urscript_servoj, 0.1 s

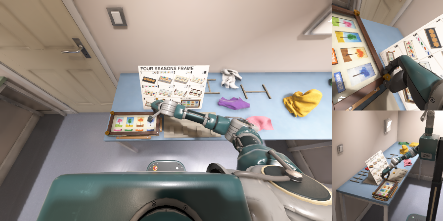R joints 37 28 -74 103 20 -58 39, 454 58 831, 1 -1 -100, 80 60 0, 15, tips 10 31 123, 23 58 124, 7 63 125, -10 41 57, -22 41 52. Torso joints 793. Base. Head 0 62. Camera 118 -4 1496, 47 0 -88, 0 -100 0
servoj([0.6447, 0.4875, -1.2928, 1.8053, 0.3489, -1.0191, 0.6781])
rq_move(215)
set_thumb([0.010, 0.031, 0.123])
set_index([0.023, 0.058, 0.124])
set_middle([0.007, 0.063, 0.125])
set_ring([-0.010, 0.041, 0.057])
set_little([-0.022, 0.041, 0.052])
set_torso([0.793])
set_base([0.000, 0.000, 0.0000])
set_head([0.0005, 1.0811])

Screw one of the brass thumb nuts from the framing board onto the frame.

servoj([0.6419, 0.4860, -1.2904, 1.8038, 0.3453, -1.0215, 0.6858])
rq_move(236)
set_thumb([0.010, 0.032, 0.123])
set_index([0.023, 0.058, 0.125])
set_middle([0.007, 0.062, 0.125])
set_little([-0.022, 0.040, 0.051])
set_base([0.000, 0.000, -0.0006])
